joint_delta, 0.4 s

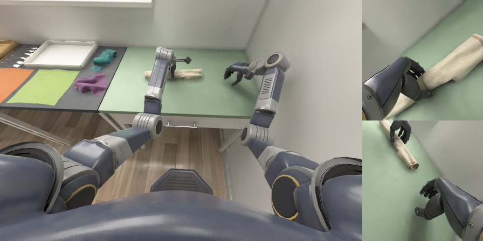R joints 18 49 -2 64 38 -83 -49, 652 -247 849, 14 11 -98, 78 61 17, 39, tips 15 20 124, 21 74 125, 4 74 125, -12 75 122, -28 77 110. L joints -17 55 10 51 -16 -61 10, 729 84 830, 14 0 -99, -99 0 -14, 41, tips 17 -11 124, 21 -67 126, 4 -66 125, -13 -64 122, -28 -60 109. Torso joints 490. Base. Head 3 60. Camera 101 2 1334, 49 3 -87, 5 -100 0

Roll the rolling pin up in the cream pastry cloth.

R500499500502500499500499t500500500i500499500m500499500r500500500l500500500 L499507501512504483496485t501471495i499516496m500509497r501505498l500501500 B500500500
